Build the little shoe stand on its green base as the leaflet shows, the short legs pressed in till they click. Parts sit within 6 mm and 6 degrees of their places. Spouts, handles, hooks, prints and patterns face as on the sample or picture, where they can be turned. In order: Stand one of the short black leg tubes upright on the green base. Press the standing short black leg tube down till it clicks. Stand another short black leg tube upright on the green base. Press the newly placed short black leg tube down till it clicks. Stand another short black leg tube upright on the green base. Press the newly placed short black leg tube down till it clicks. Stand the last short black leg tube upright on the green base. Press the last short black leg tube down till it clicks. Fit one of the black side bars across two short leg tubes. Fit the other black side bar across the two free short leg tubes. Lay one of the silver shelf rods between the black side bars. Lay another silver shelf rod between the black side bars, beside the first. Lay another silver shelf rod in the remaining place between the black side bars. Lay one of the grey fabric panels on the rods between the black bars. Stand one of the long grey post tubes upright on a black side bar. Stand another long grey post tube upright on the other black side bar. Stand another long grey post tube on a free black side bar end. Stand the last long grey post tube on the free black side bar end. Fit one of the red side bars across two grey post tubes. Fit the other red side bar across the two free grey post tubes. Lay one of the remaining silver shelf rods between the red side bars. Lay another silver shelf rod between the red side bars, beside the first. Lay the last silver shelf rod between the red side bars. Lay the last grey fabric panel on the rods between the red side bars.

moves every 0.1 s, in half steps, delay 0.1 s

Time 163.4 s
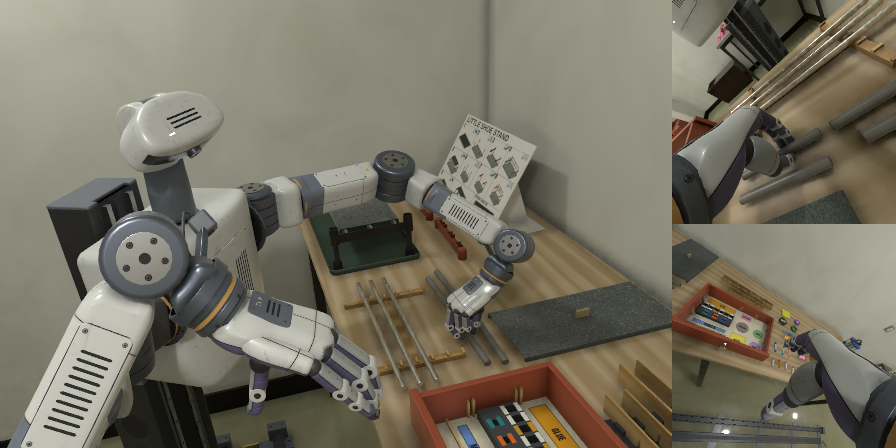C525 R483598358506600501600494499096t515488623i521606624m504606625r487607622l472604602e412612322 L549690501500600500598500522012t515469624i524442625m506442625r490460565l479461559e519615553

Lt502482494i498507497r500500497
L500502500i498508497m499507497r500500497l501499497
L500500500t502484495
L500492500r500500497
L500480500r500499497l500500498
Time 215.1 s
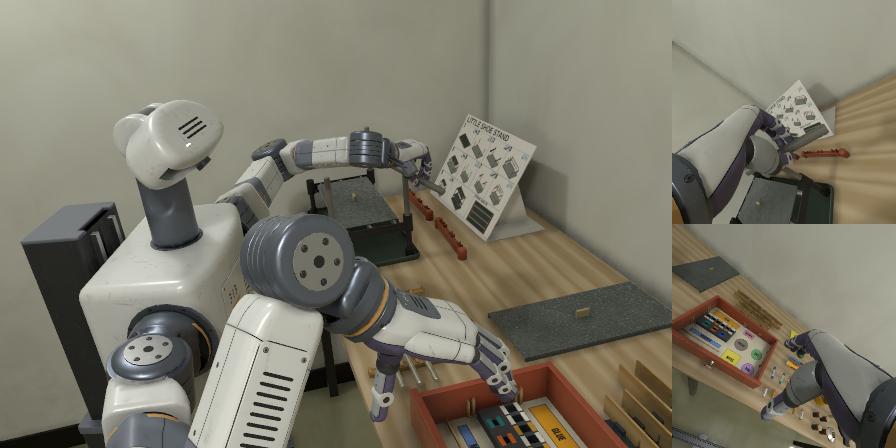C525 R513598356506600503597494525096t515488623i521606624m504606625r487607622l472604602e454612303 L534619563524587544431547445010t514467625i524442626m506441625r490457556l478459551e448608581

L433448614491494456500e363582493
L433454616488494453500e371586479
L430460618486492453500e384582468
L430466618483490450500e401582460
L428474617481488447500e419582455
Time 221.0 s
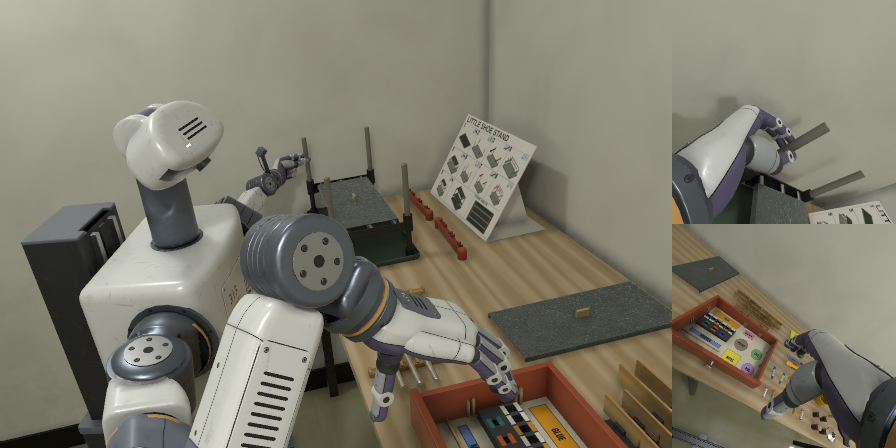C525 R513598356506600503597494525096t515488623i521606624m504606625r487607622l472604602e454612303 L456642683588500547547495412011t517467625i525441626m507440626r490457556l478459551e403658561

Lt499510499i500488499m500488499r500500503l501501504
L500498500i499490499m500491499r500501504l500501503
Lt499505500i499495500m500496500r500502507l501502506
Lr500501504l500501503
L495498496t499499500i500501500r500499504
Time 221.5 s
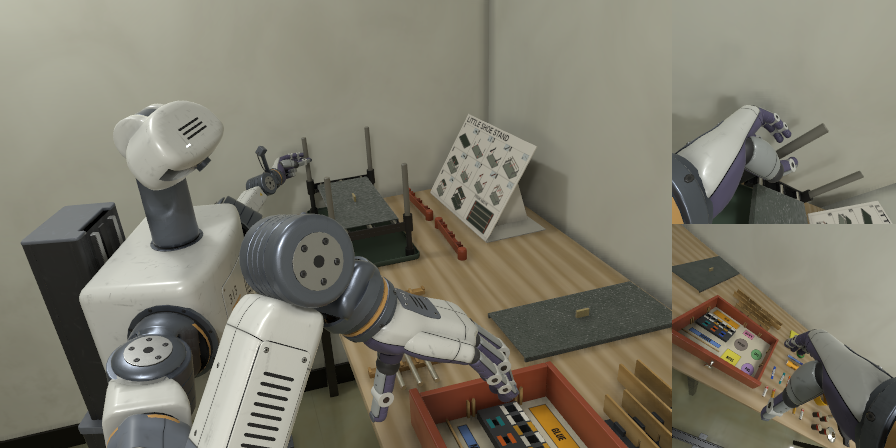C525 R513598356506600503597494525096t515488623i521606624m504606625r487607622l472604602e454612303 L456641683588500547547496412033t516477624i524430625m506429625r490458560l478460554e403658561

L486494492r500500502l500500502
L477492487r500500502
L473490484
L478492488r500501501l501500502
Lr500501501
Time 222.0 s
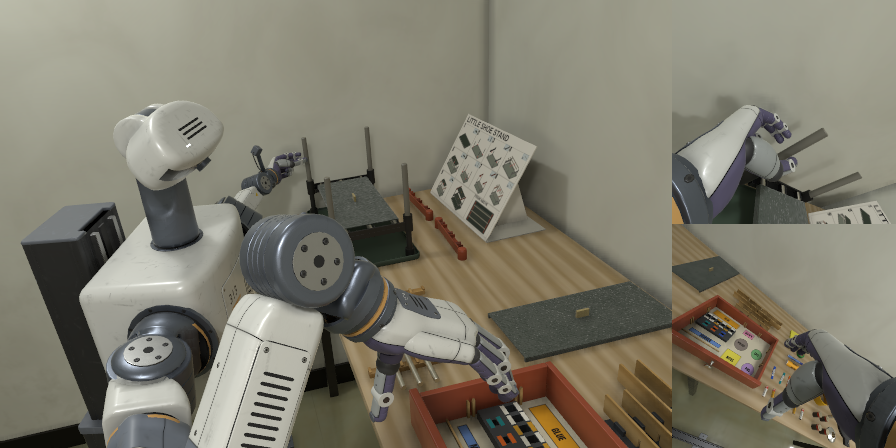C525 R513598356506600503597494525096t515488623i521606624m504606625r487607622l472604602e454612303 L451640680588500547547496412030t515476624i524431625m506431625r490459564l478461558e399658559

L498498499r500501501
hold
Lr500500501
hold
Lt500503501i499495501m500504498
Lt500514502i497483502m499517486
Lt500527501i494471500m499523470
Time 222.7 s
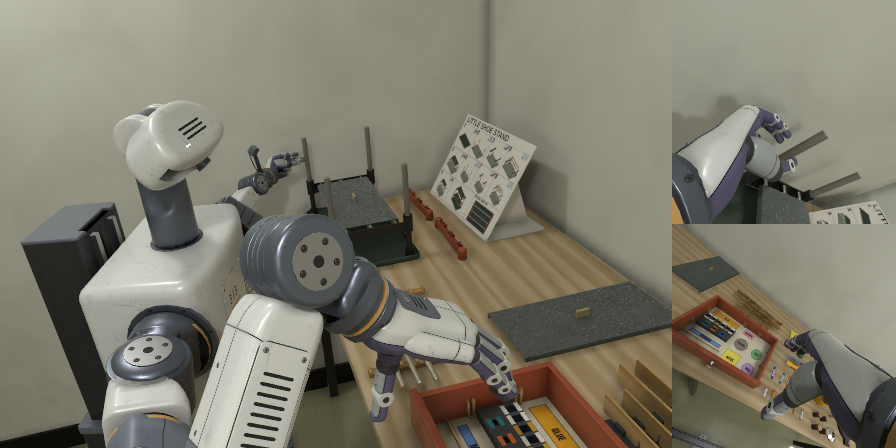C525 R513598356506600503597494525096t515488623i521606624m504606625r487607622l472604602e454612303 L451639680588500547547496412031t515477624i524430626m506431625r490460566l479461560e398658559

Lt500531498i493471497m500520459
Lt500523497i494481496m501508468
Lm501501481
Lm501500491
Li500499500
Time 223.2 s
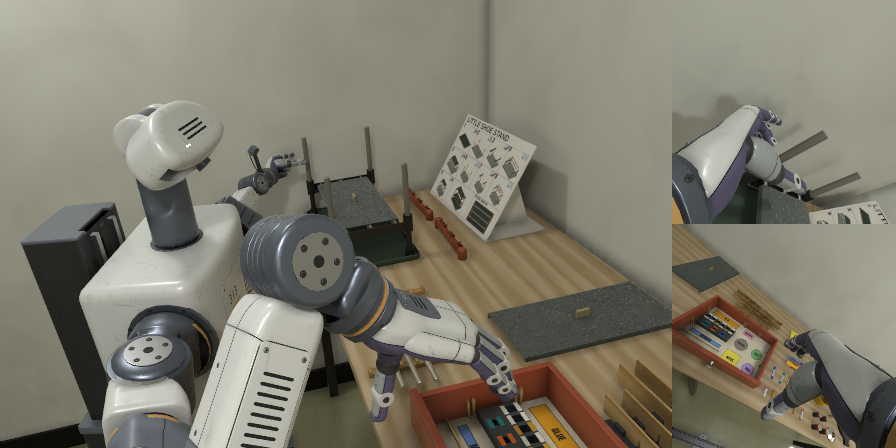C525 R513598356506600503597494525096t515488623i521606624m504606625r487607622l472604602e454612303 L451639680588500547547496412070t515511623i515395624m506456579r490460566l479461560e398658559

Lm500501498
Lt500496501i500504501
L504498495496502507500t500484501i500512502
L507494489489502518500i500513501e501498502
L518486474481504530500t500488500i500514500e497492503
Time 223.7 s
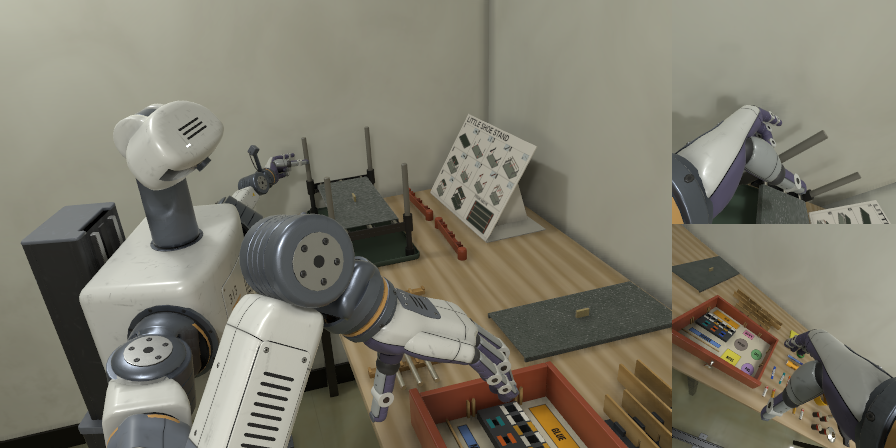C525 R513598356506600503597494525096t515488623i521606624m504606625r487607622l472604602e454612303 L451639680588502547547495412063t515506624i515400625m506456575r490460566l479461560e398658559

L533482457477504537500t500489500i500512500
L553478436475506545500t500486500i500513500
L571478422475508547500t500486500i500513500
L587478412475510547500t500489500i500512500e493450527
L596480408478510544500t501500500i500502500e507448535
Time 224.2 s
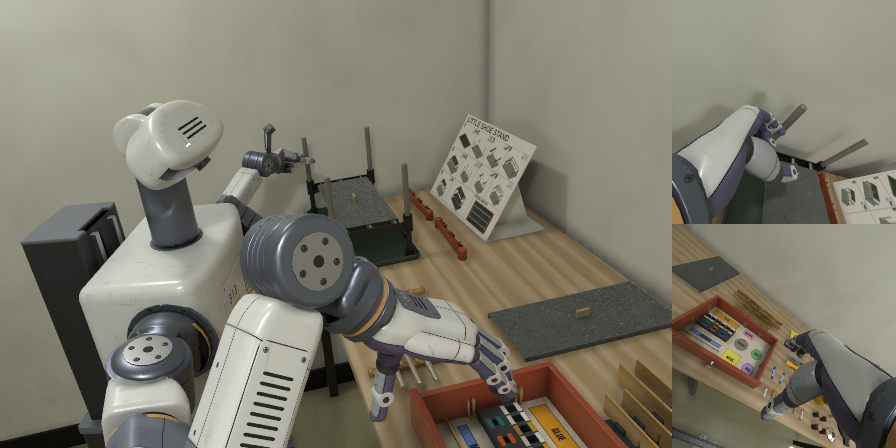C525 R513598356506600503597494525096t515488623i521606624m504606625r487607622l472604602e454612303 L461636668584537540545494411030t515484624i515421625m506456575r490460566l479461560e395653560

L602482410481510540500t502485497i502517497m500500498r500500498l500500499e522444541
L607484411484510537500t500498500i500503500m500500499r499500500l500501500e535440547
L611484414484510535500t499497500m500500501l500501500e549438549
L610486418485510531500m500500501r500500501l500500501e561440548
L614486419488510530500e574436547
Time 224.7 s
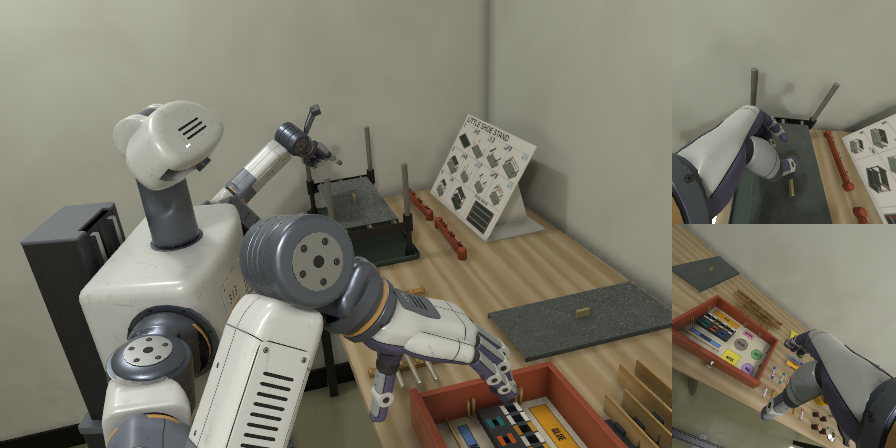C525 R513598356506600503597494525096t515488623i521606624m504606625r487607622l472604602e454612303 L487633644567571524541493409017t515476624i516431625m506457574r490460566l479462560e404636573

L613488421490510528500e581434543
L616486424493510527500e595432539
L618488427493508525500e604432531
L617488430493508525500e610432522
L619488429496508524500
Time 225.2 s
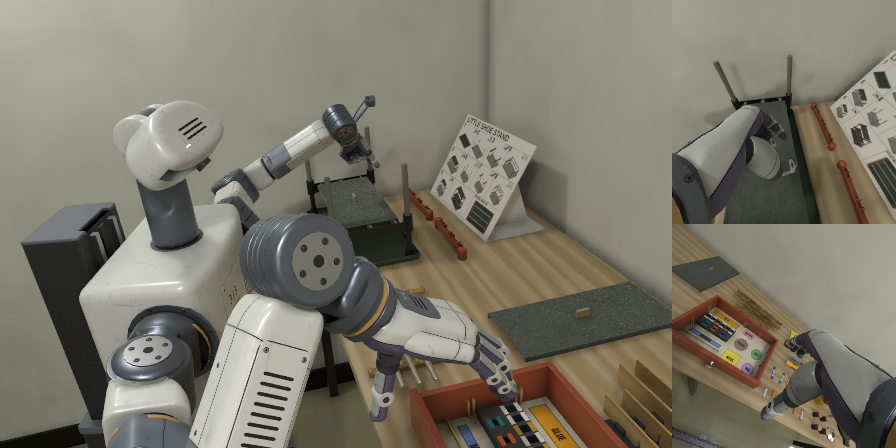C525 R513598356506600503597494525096t515488623i521606624m504606625r487607622l472604602e454612303 L512630626552584515536495407018t515476624i515430625m506457574r490460566l478461560e422623581

L618490433496508522500
L622490434498508522500
L614492440499506520500
L606492446501506519500
L589494456502506517500e594450466
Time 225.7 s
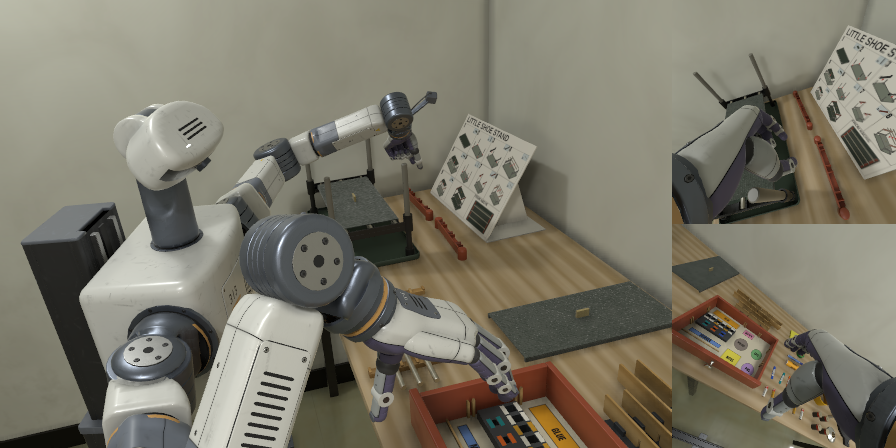C525 R513598356506600503597494525096t515488623i521606624m504606625r487607622l472604602e454612303 L544628609533594509530499405018t515476624i515430625m506457574r490460566l478461560e458604579

L572494466502506515500e580460466
L545494481502504509500
hold
L502500501500500500500
hold
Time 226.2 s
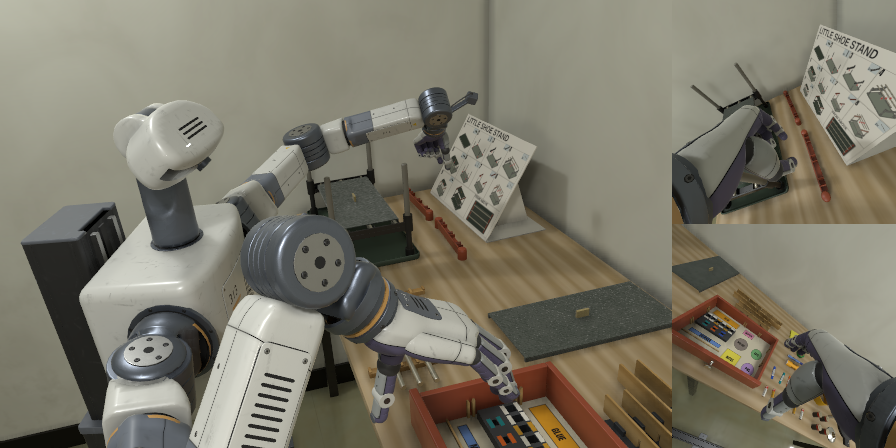C525 R513598356505600503597494525096t515488623i521606624m504606625r487607622l472604602e454612303 L556628603525596509527502404018t515476624i515430625m506457574r490460566l478461560e469599574

hold
B500501500
B498508500
B495518500
B492531500
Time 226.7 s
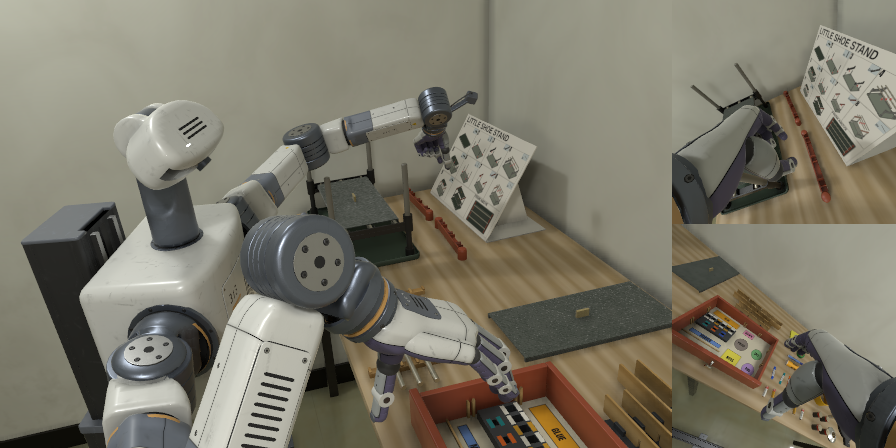C525 R513598357505600503597494524096t515488623i521606624m504606625r487607622l472604602e453612307 L556627604525596510527503404018t515476624i515430625m506457574r490460566l478461560e468599577

B489542500
B486551501
B484558501
B483562500
B483565500
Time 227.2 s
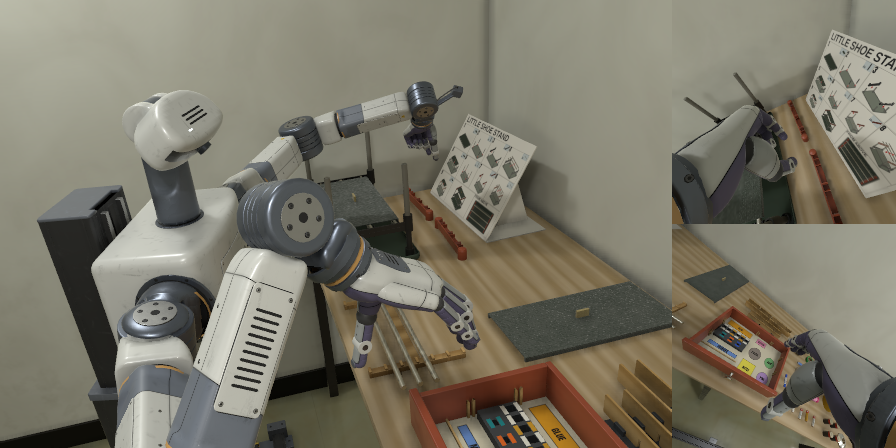C525 R508598379505600503597494525096t515488623i521606624m504606625r487607622l472604602e449612327 L551627627525596510527502404018t515476624i515430625m506457574r490460566l478461560e464599598

B483565501
B483563501
B484558500
B486552500
B489544500
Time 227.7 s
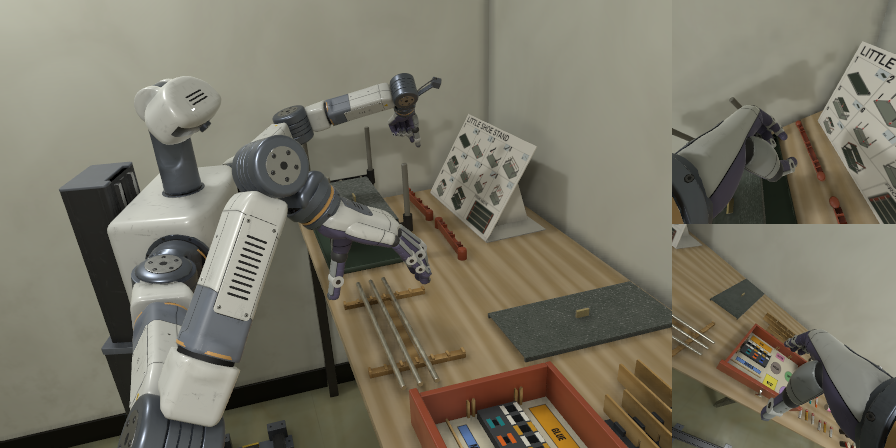C525 R501598414506600503597494525096t515488623i521606624m504606625r487607622l472604602e442612361 L543628661525596509527502404018t515476624i515430625m506457574r490460566l478461560e456599632

B492533500
B494522500
B497510500
hold
hold
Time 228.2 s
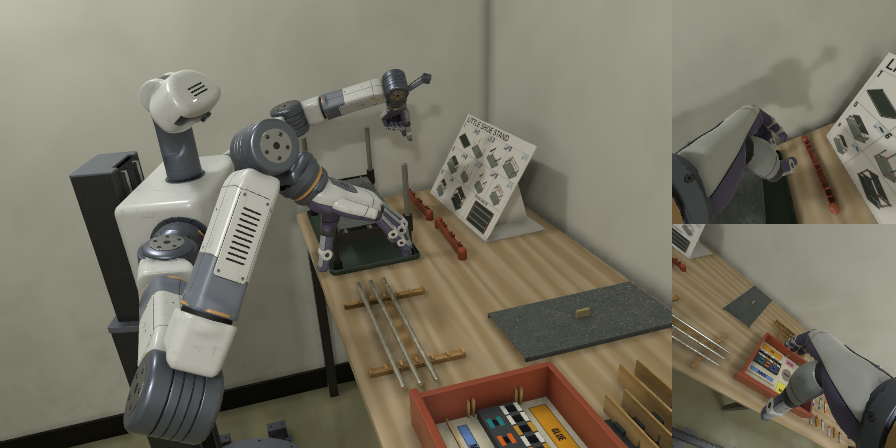C525 R497598430506600502597494525096t515488623i521606624m504606625r487607622l472604602e438612377 L540628678525596509527502404018t515476624i515430625m506457574r490460566l478461560e453599648

hold
hold
hold
hold
hold
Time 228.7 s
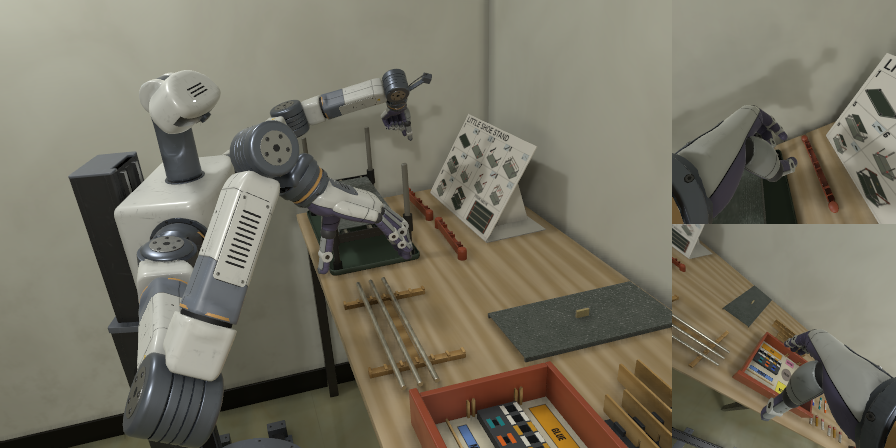C525 R498598429506600503597494525096t515488623i521606624m504606625r487607622l472604602e438612376 L540628677525596509527502404018t515476624i515430625m506457574r490460566l478461560e453599647

hold
hold
hold
L503516503499500502500
L507534504498502506500
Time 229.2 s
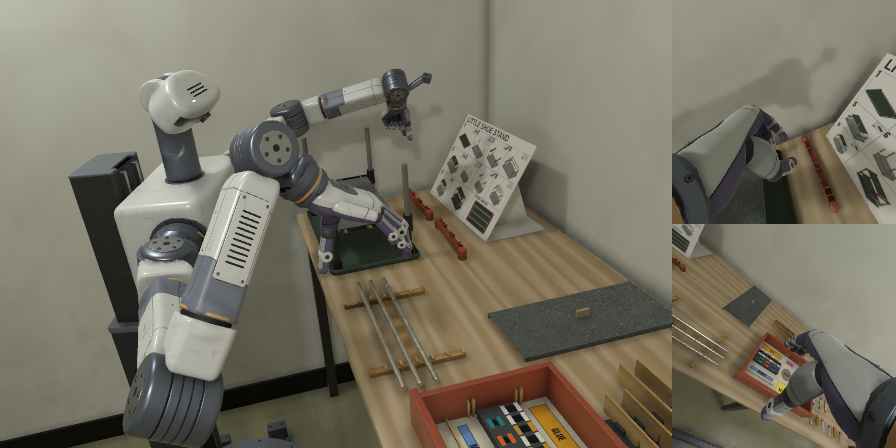C525 R498598429506600503597494525096t515488623i521606624m504606625r487607622l472604602e438612377 L540627677525596509527502404018t515476624i515430625m506457574r490460566l478461560e453599647

L511558507497502510500
L514574508496502513500
L518592511494504515500
L521606514493504517500
L521616514493504517500
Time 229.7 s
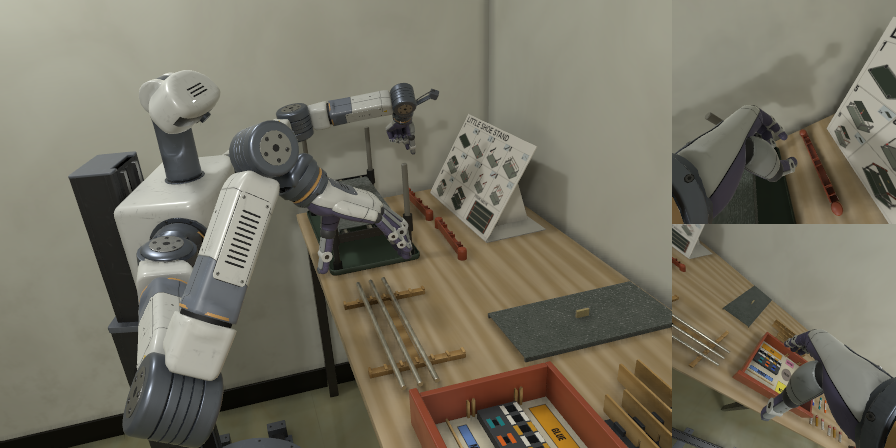C525 R498598429506600503597494525096t515488623i521606624m504606625r487607622l472604602e438612377 L542642678517598506525502403018t515476624i515430625m506457574r490460566l478461560e457601646

L522618512495502517500
L518608511496502515500
L514592508496502513500
L507572504497502510500
L504554501498500506500
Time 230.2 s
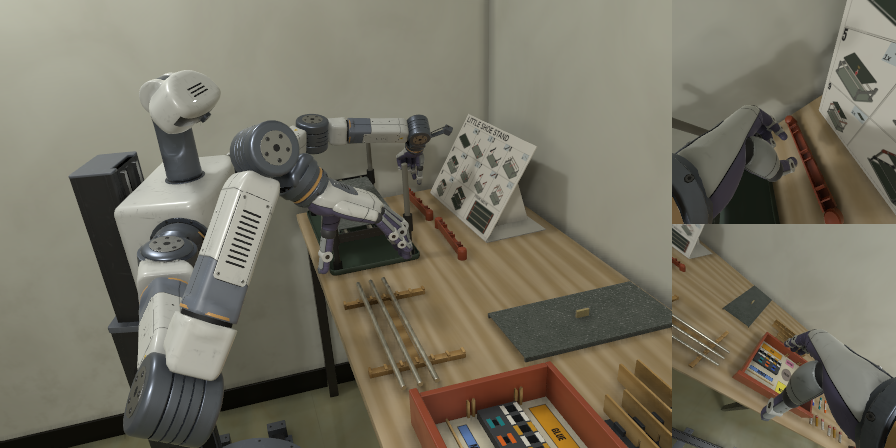C525 R498598429506600503597494525096t515488623i521606624m504606625r487607622l472604602e438612377 L546669681503600501523500403018t515476624i515430625m506457574r490460566l478461560e469610639

L502532501499500504500
L502512501
hold
hold
L504504495
L507512491
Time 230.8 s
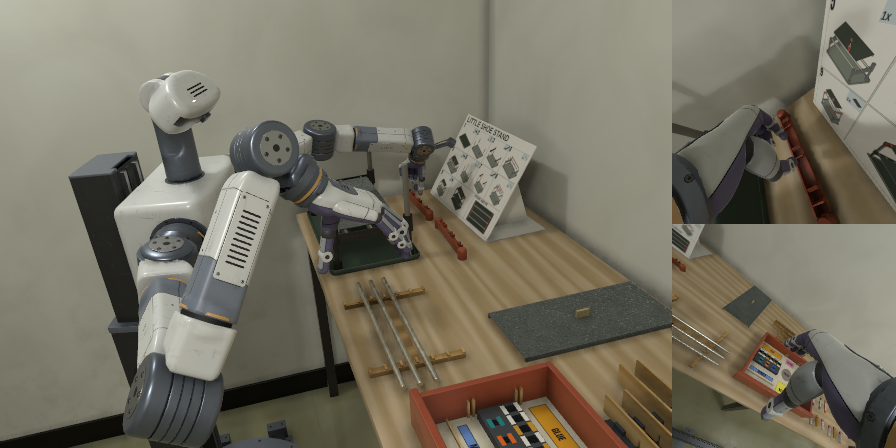C525 R498598429506600503597494525096t515488623i521606624m504606625r487607622l472604602e438612377 L547677681500600500522500403018t515476624i515430625m506457574r490460566l478461560e473613636

L507520491
L503524497
L500528500
L498530501
L500524500
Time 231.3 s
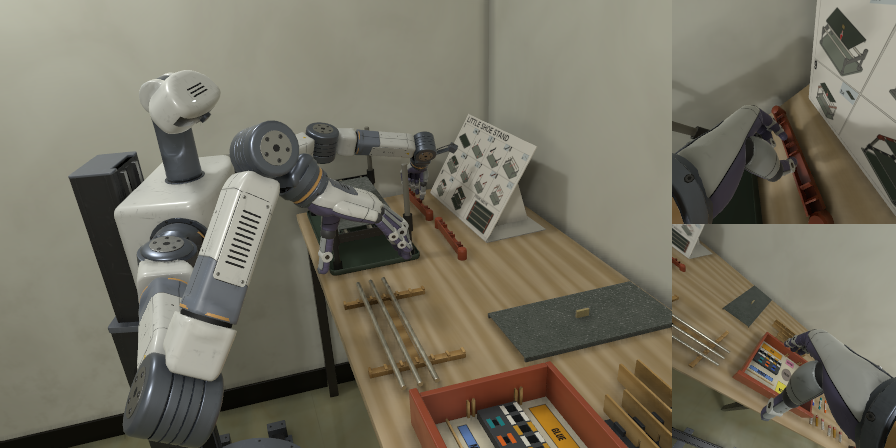C525 R498598429506600503597494525096t515488623i521606624m504606625r487607622l472604602e438612377 L548681680500600500522500403018t515476624i515430625m506457574r490460566l478461560e474615635

L500518500
L500510500501500498500
L500504500
hold
hold
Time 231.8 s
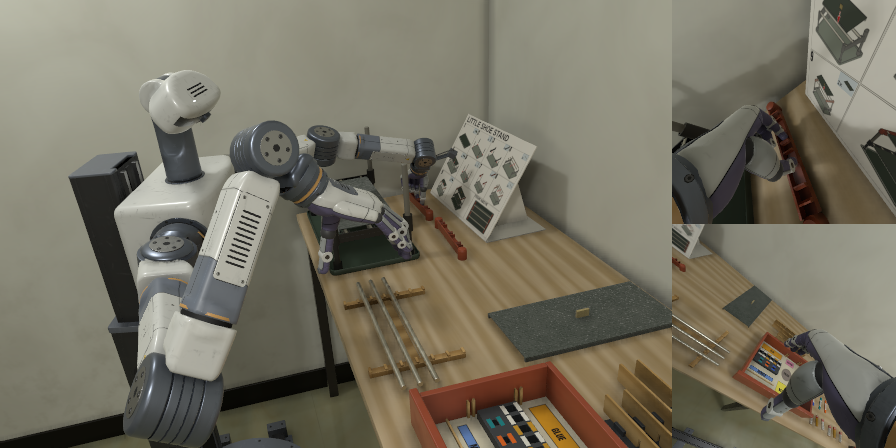C525 R498598429506600503597494525096t515488623i521606624m504606625r487607622l472604602e438612377 L548685680501600500522500403018t515476624i515430625m506457574r490460566l478461560e474617635

hold
Lt500495500i499504500
hold
Li500505500
Lt500496500i500506500
Lt500496500
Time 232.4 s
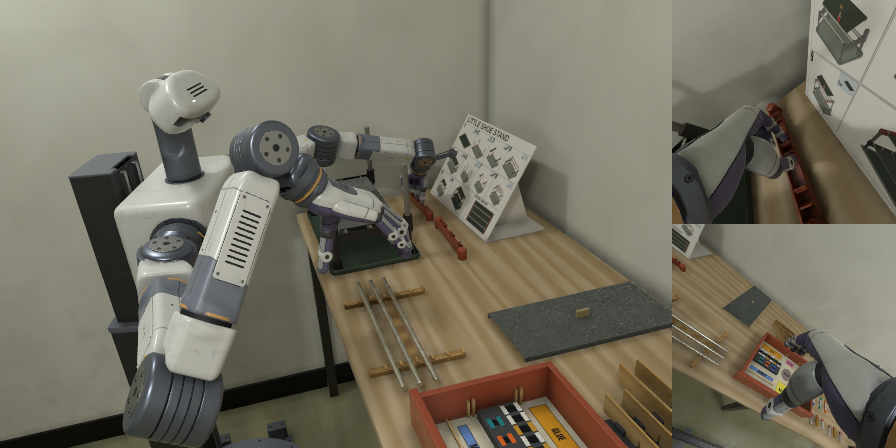C525 R498598429506600503597494525096t515488623i521606624m504606625r487607622l472604602e438612377 L548685680500600500522500403011t515471624i515434626m506457574r490460566l478461560e474617635

Li500506500
Lt500499499i500504499l500500499
Lt501495498i501508497m500500498r500500498l500500498
Lt501490497i502510496m500500497r500500497l501500497
Li501508497m500500497r500500497
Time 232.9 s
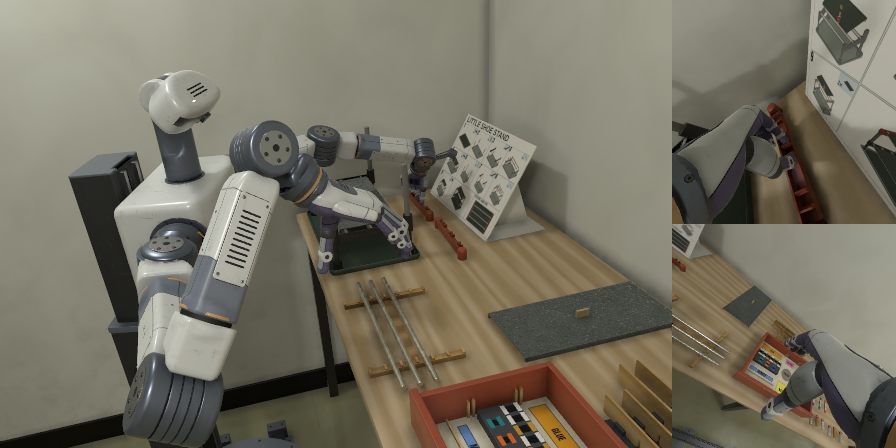C525 R498598429506600503597494525096t515488623i521606624m504606625r487607622l472604602e438612377 L548685680500600500522500403009t515471624i515438625m506456573r490460565l478461559e474617635

L500492500i501508498m500500497r500500497l501499497
L500478500m500500497r500500497
L500470500502492499500m500500497r500500497l501499498
L498470499506482493500m500500497r500500497l500500498
L497472497509470490500
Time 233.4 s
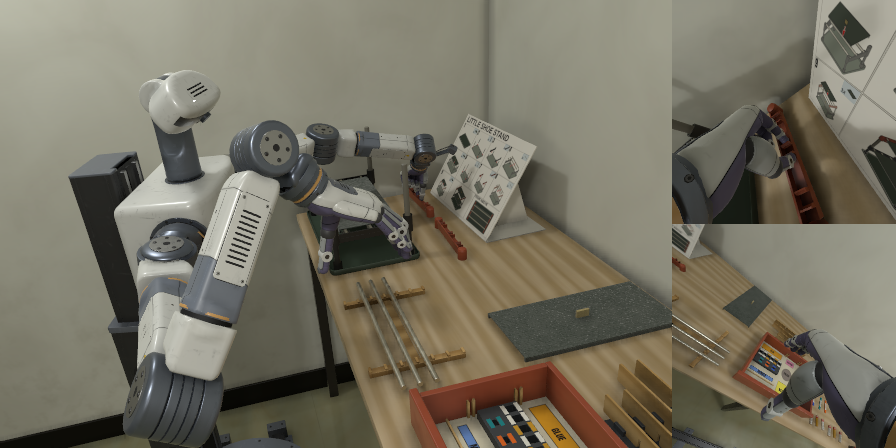C525 R498598429506600503597494525096t515488623i521606624m504606625r487607622l472604602e438612377 L548681680502600502528501404008t515470624i515437625m506456568r490460560l479460555e474615635

L497468495512460487500m500500497r500499497l500500498
L497464495512452485500
L496462493511450482500m500500497l500499498
L494458492510448480500
L491456493510446478500m500499498r499499499
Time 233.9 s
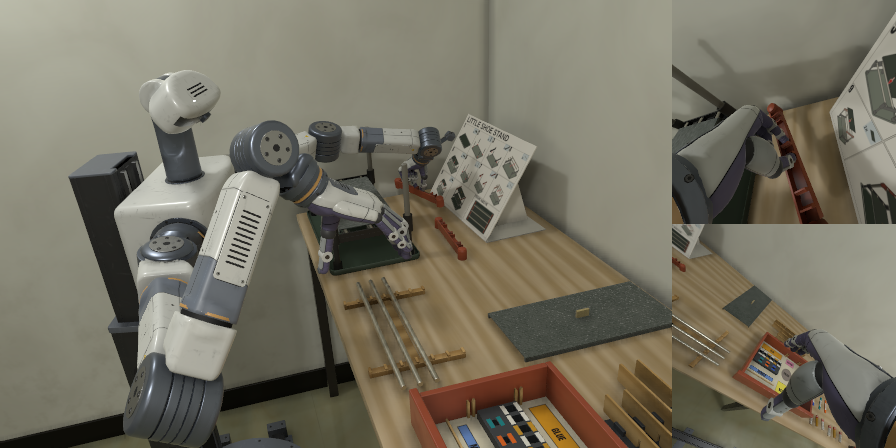C525 R498598429506600503597494525096t515488623i521606624m504606625r487607622l472604602e438612377 L547673679511598513559504419008t515470624i515437625m507456565r490459557l479459552e477613633

L492456492508446477500
L492458492506446477500
L490456491504446476500r500499499l500499499
L489456493505448474500
L488456492503448474500
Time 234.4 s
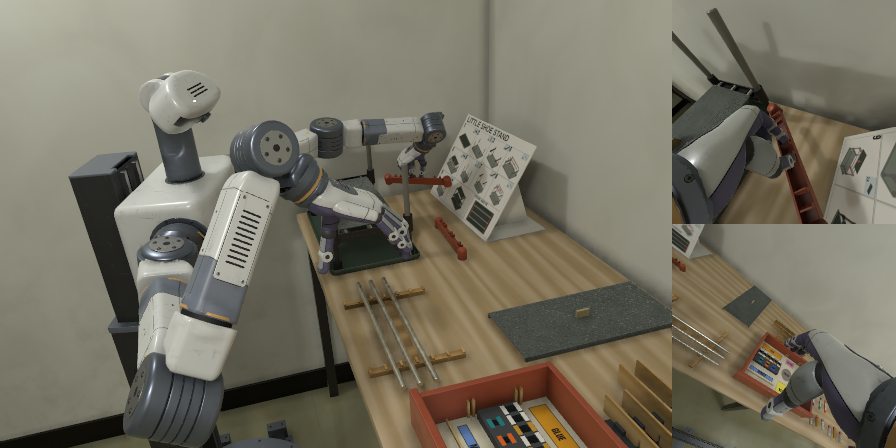C525 R498598429506600503597494525096t515488623i521606624m504606625r487607622l472604602e438612377 L545661678522593529590491458008t515470624i515437625m507455563r490458556l478458551e479609631

L487456494501448473500
L485456494499448473500
L485456494497448472500e483474510
L483454493496450470500
L483454495496450470500
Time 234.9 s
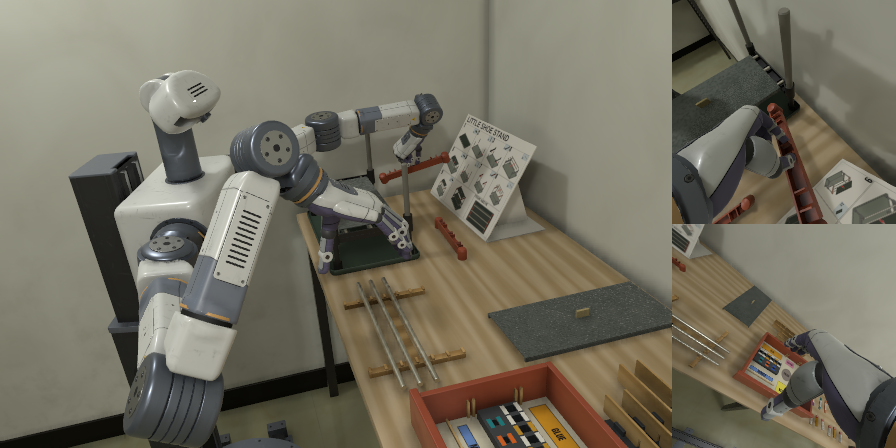C525 R498598429506600503597494525096t515488623i521606624m504606625r487607622l472604602e438612377 L542650676529587540595468500008t515470624i515437625m507455563r490457556l478458551e476604633

L481456495494450469500
L480458497492450469500
L480456497490452468500
L478456498490452468500
L476456497488452468500
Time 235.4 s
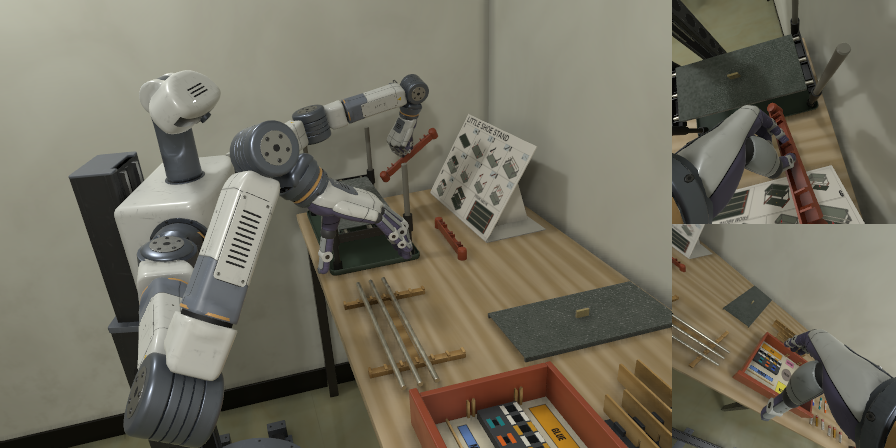C525 R498598429506600503597494525096t515488623i521606624m504606625r487607622l472604602e438612377 L538640676533582547578448536008t515470624i515437625m507455563r490457556l478458551e469602638

L476456497486452467500
L475456499486454469500
L473458499484454469500
L471458500482454468500
L470460502482454468500
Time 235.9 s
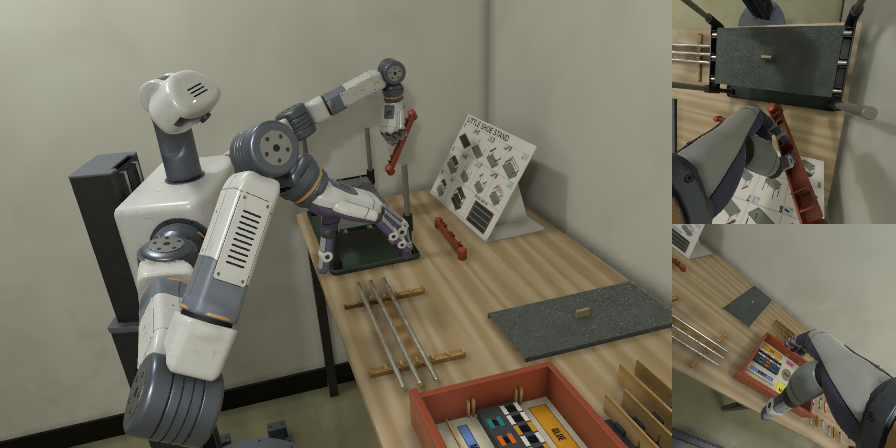C525 R498598429506600503597494525096t515488623i521606624m504606625r487607622l472604602e438612377 L532629675535578552540438567008t515470624i515437625m507455563r490457556l478458551e457601646

L468460504481454470500
L468460504479454469500
L466460503477454469500
L465462505477456471500
L463464506474456472500
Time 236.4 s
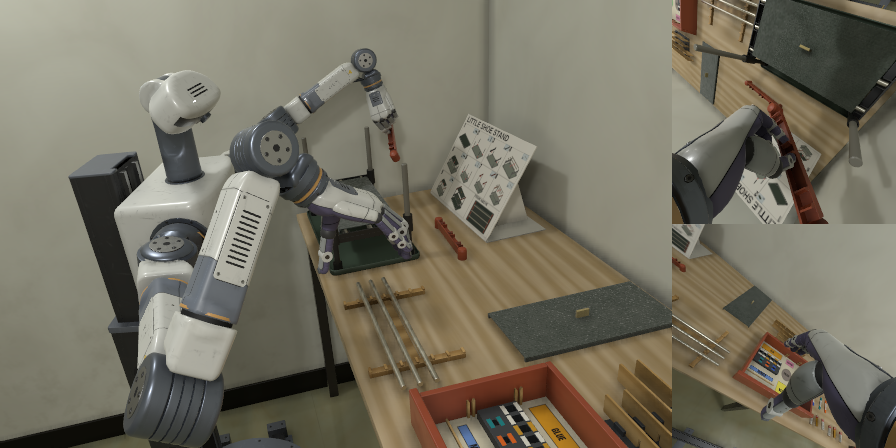C525 R498598429506600503597494525096t515488623i521606624m504606625r487607622l472604602e438612377 L524619676535578552493447584008t515470624i515437625m507455563r490457556l478458551e443604652

L462464508474456472500
L460466510474454474500
L460468510473454476500
L458470511470454479500
L458470511470454481500
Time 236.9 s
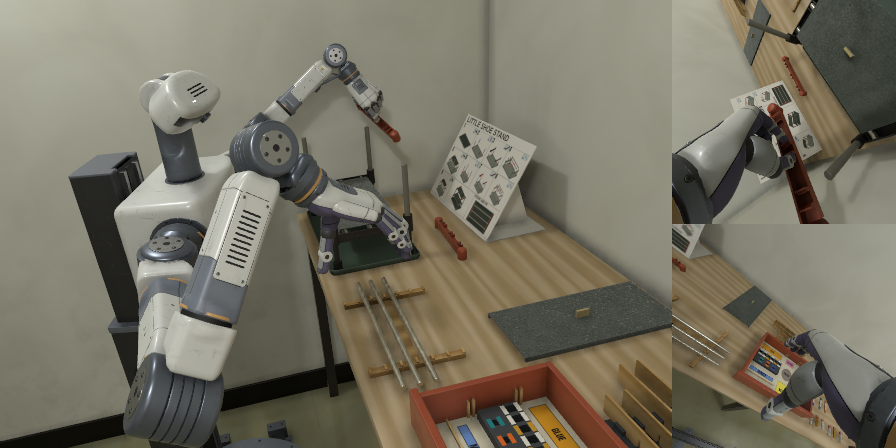C525 R498598429506600503597494525096t515488623i521606624m504606625r487607622l472604602e438612377 L514611678533581548451472582008t515470624i515437625m507455563r490457556l478458551e428608655

L457472513468454481500
L456476515469454483500
L454478516468454487500
L454482516467452491500
L454486516467452493500e472520496
